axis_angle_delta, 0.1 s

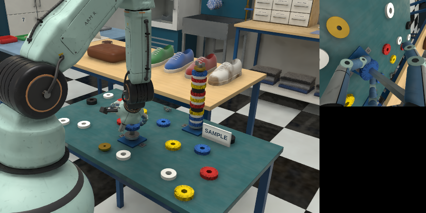R 376 133 76, 31 58 -75, 82 23 52, 89, tips 0 -14 146, 71 41 147, -53 30 147. Base. Camera -340 -626 612, 70 58 -41, 65 -76 2

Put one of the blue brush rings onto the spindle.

position: -0.2 0.1 -2.3; rotation: -0.60 -0.64 -0.48 0.2; gripper: 7.4; thumb: 0.0 0.4 -0.1; index: 0.0 0.0 0.0; middle: 0.7 -0.5 0.0
base: 0.0 0.0 0.0
